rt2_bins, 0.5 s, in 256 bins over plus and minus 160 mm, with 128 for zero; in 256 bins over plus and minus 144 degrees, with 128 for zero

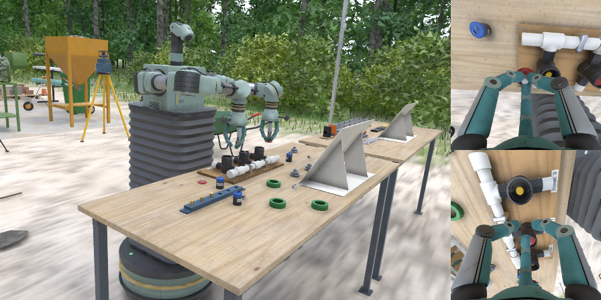R 441 -36 131, -3 2 -100, -78 63 3, 24, tips 0 -20 147, 18 10 146, -17 9 146. L 460 222 126, 0 1 -100, 54 -84 0, 6, tips 0 10 146, 11 -6 146, -10 -5 146. Base. Camera 1321 -1307 484, -57 78 -24, 80 60 6

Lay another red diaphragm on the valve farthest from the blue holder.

0 123 23 110 128 128 128 211 128 128 128 128 128 128 128 128 128 120 95 142 128 128 128 255 128 128 128 128 128 128 128 128 128 128 128 128
